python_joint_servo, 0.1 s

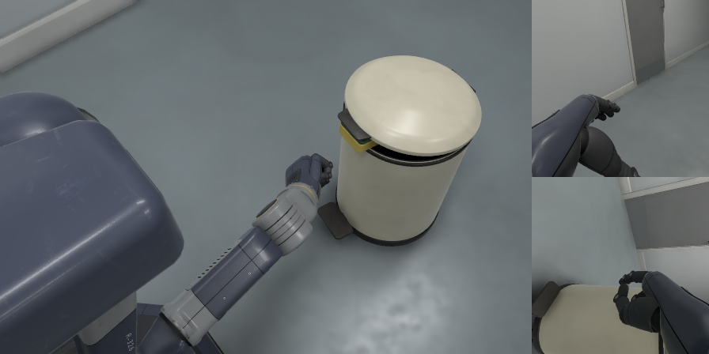R joints 37 -22 48 106 47 -42 -91, 106 -578 278, -18 -64 -75, 94 -32 5, 0, tips 33 78 95, 29 110 121, 5 40 64, -10 38 59, -22 37 54. L joints -19 2 24 133 49 -90 -6, 358 45 489, 2 -58 -81, -84 43 -33, 96, tips 15 12 123, 21 -106 124, 4 -106 125, -13 -107 122, -28 -104 102. Torso joints 67. Camera -236 -241 1068, 46 -28 -84, -62 -78 -8
right.servo_j([0.646, -0.387, 0.841, 1.848, 0.813, -0.727, -1.589])
right.gripper.move(0.000)
right.move_thumb(0.033, 0.078, 0.095)
right.move_index(0.029, 0.110, 0.121)
right.move_middle(0.005, 0.040, 0.064)
right.move_ring(-0.010, 0.038, 0.059)
right.move_little(-0.022, 0.037, 0.054)
left.servo_j([-0.337, 0.028, 0.420, 2.328, 0.863, -1.566, -0.096])
left.gripper.move(0.096)
left.move_thumb(0.015, 0.012, 0.123)
left.move_index(0.021, -0.106, 0.124)
left.move_middle(0.004, -0.106, 0.125)
left.move_ring(-0.013, -0.107, 0.122)
left.move_little(-0.028, -0.104, 0.102)
torso.move(0.067)

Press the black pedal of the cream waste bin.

right.servo_j([0.701, -0.372, 0.773, 1.744, 0.762, -0.634, -1.484])
right.move_little(-0.022, 0.037, 0.055)
